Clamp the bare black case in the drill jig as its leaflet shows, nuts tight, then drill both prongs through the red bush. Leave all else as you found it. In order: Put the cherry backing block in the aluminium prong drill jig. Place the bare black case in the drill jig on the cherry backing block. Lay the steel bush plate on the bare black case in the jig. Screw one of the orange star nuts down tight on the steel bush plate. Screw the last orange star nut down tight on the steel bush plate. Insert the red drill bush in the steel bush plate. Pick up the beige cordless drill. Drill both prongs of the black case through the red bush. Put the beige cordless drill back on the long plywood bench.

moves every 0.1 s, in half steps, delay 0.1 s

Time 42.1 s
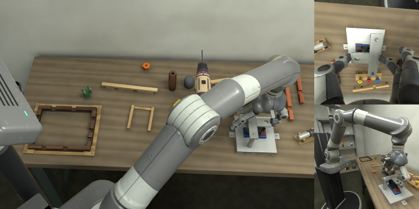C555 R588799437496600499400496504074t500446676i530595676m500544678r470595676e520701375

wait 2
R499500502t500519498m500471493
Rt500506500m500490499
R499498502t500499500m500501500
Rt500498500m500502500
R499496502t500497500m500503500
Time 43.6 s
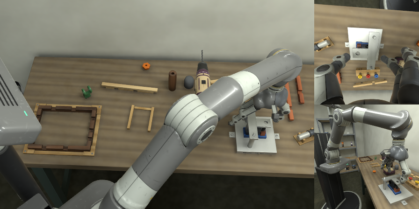C555 R588792437496600499400496504091t500439676i530606671m500554678r470606671e518699374

Rt500503500i500511491r500511491
Ri500507494r500507494
Rt500501499i500503497r500503497
R501500498i500505496r500505496
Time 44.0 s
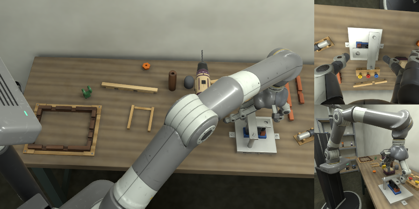C555 R588792437496600499400496504095t500439676i530621660m500558678r470621660e518699374

Rt500499500
R501500498i500503497r500503497
hold
hold
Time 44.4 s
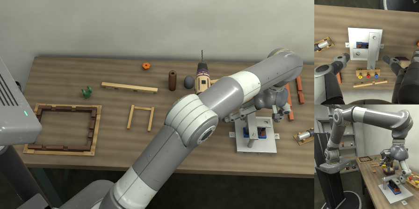C555 R588792437496600499400496504096t500439676i530624657m500558678r470624657e518699374

R478488489t500504500m500496500
R454476477500502500500t500512500m500488500
R429472466m500488500
R413482463500504500500t500509500m500488500
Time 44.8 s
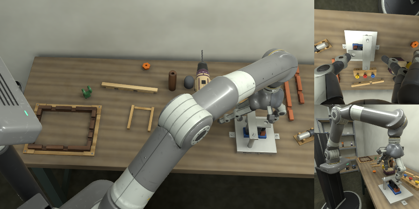C555 R581788433496600499400496505083t500445676i530624657m500551678r470624657e514695371

R403490466500506500500t500511500m500488500
R398494469500504500500t500511500m500495500
R394500476500504500500t500510500m500495500
R395504482499506502500t500505500m500497500
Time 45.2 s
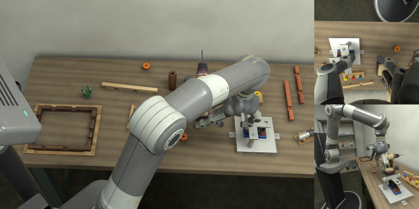C555 R562787427497600500400497508062t500455676i530625657m500540678r470624657e498683361

R394508492499506502500m500495500
R394516502500506500500t500507498i500495504m500487497r500495504
R401528516500506500500t500503499i500500501m500496499r500500501
R412540527499504502500t500501500i500501499m500502500r500501499
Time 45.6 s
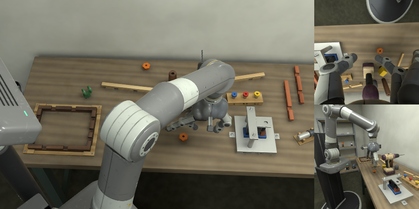C555 R536790425499600501401499513046t500462675i530622659m500531677r470622659e484678354

R431554536499504502500t500498501m500506502
R453564534
R474566522502502501500
R490556512
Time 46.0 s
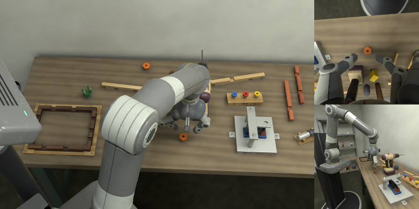C555 R522802432498600500401498516051t500462676i530624657m500536678r470624657e484679358

R499530504
R502508501500500500500
hold
hold
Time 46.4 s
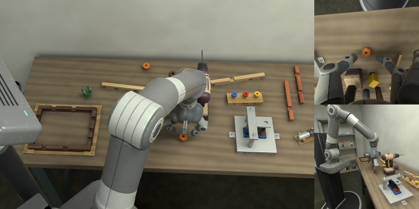C555 R521808433498600500401498517052t500461676i530624657m500536678r470624657e487680362

R501524498t500504500m500495500
R501548498t500512500m500487500
R501548498t500512500
R500532500t500512500m500488500
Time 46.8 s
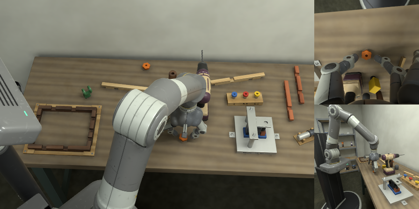C555 R521815433498600500401498517038t500467676i530624657m500529678r470624657e489682365

R498518499t500505500m500494500
R500510500t500504499i500500501m500493498r500500501
R500506500t500511496i500495504m500479492r500495504
Rt500519492i500493506m500468485r500493506
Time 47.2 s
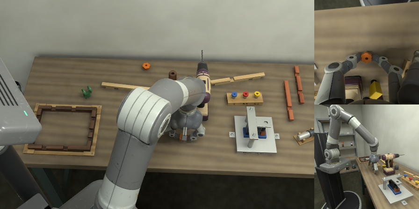C555 R521818433498600500401498517029t500473676i530625657m500524679r470625657e491683367

Rt500521491i500490509m500467484r500490509
Rt500523491i500493505m500465484r500493505
Ri500495504r500495504
Ri500494504m500465484r500494504
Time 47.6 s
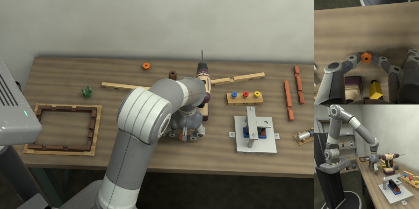C555 R521819433498600500401498517026t500474675i530613667m500523678r470613667e491683367

Ri500493504r500493504
hold
R500494500i500496503r500496503
R500454500i500494503r500494503
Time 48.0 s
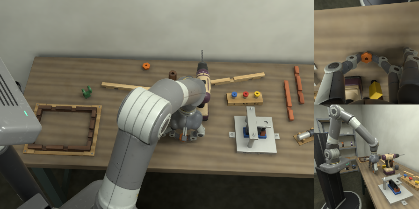C555 R521818433498600500401498517026t500474675i530605672m500523678r470605672e491683367

R500410500i500496502r500496502
R500390497i500501499r500501499
R501390498i500499500r500499500
R502392501
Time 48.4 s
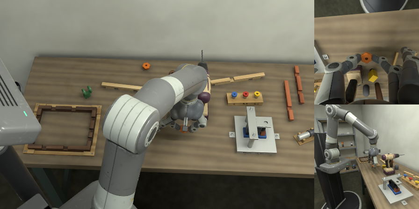C555 R521802433498600501401498517026t500474675i530601674m500523678r470601674e484679359

R503390503
R512392505i500496502r500496502
R529400509
R558424518499504502500
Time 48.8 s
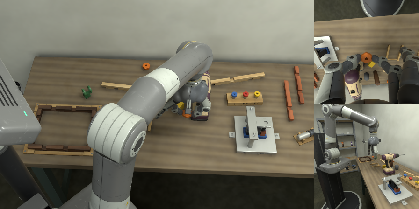C555 R523775434499600501401498516026t500474675i530598675m500523678r470598675e478676352

R584450524499508502500
R602474528499508502500
R606492529500508500500
R608500531500508500500
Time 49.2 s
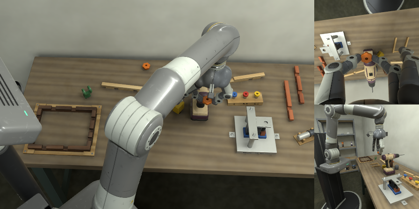C555 R539766438497600500402497521026t500474675i530596676m500523678r470596676e486679357

R606502529500508500500
R606502529501508498500
R606502529501508498500e563548553
R602514528501508498500
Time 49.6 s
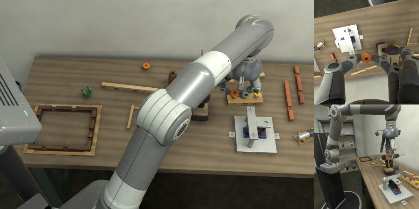C555 R566766446497600500404497527026t500474675i530596676m500523678r470596676e502688369

R590528526501508498500
R564542517
R535554508
R513558503
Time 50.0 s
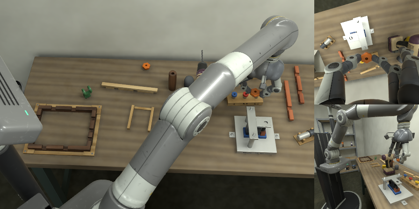C555 R582773450496600500405496532026t500474675i530596676m500523678r470596676e515700379

R504560501
R500562500
R498558499
R500534500
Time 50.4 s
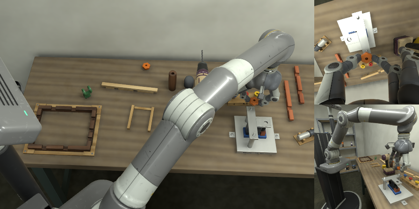C555 R583785451497600501405497532026t500474675i530596676m500523678r470596676e517702380

R500510500
hold
hold
R500502500
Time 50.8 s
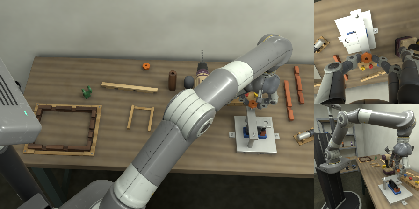C555 R583790451497600501405497532026t500474675i530596676m500523678r470596676e518702380

R500506500
R500508500
R500506500
R500506500
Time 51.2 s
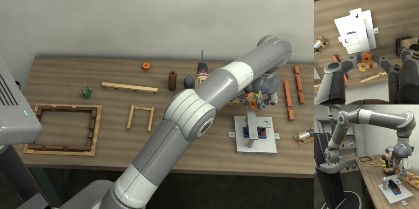C555 R583791451497600501405497531026t500474675i530596676m500523678r470596676e518702380

R500506500
hold
hold
hold
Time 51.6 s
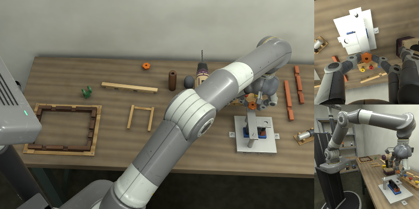C555 R583792451497600501405497532026t500474675i530596676m500523678r470596676e518703380

R498506499
R500514500500508500500
R500510500500544500500
R500502500500580500500
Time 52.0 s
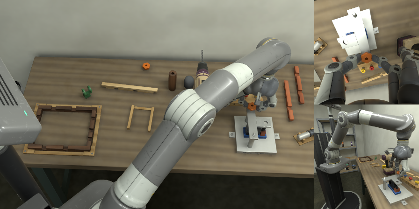C555 R583794451497600501408497539026t500474675i530596676m500523678r470596676e518703381

R500502500500596500500
R498502499500598500500
R498502499500598500500
R500502500500592500500
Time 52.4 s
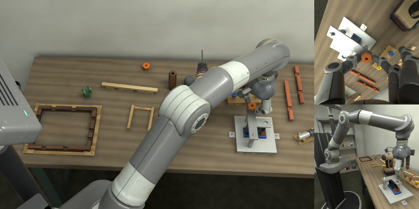C555 R583793451499600503457497590026t500474675i530596676m500523678r470596676e515702382

R500502500500556500500
R500502500500518500500
hold
hold
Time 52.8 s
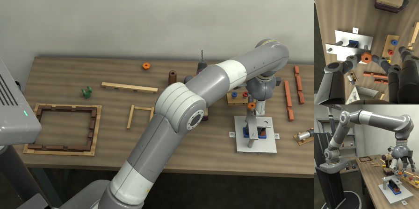C555 R583794451500600503492497600026t500474675i530596676m500523678r470596676e512701384

R498502499t500517494i500499500m500473489r500499500
Rt500506498m500490497
Rt500499500i500501500m500501500r500501500
R498504499497498500500t500498500i500501500m500502500r500501500
R499504502t500497500m500502500
Rt500496500m500503500
R500500500497500500500t500488500i500514492m500511500r500513492
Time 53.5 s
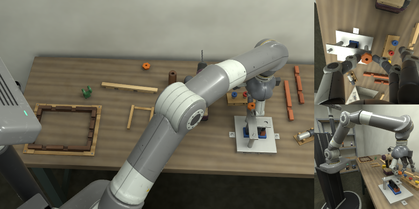C555 R583794450500600502491498600031t500472675i530597676m500526678r470597676e512701385

R499500502t500488500i500517490m500510500r500517490
R498500512t500493501i500516490r500516490
R495500522i500514490r500515489
R474500531i500512491r500512491
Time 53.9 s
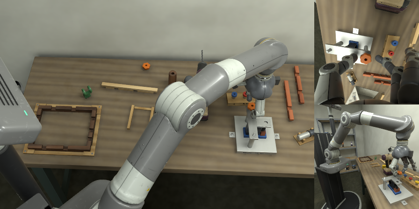C555 R583794452500600500491500600052t500461676i530612667m500536678r470612667e512702386

R455500538i500509493r500509493
R468498557t500503499r500505496
R502500569t500506499i500502498
R544502550t500508498
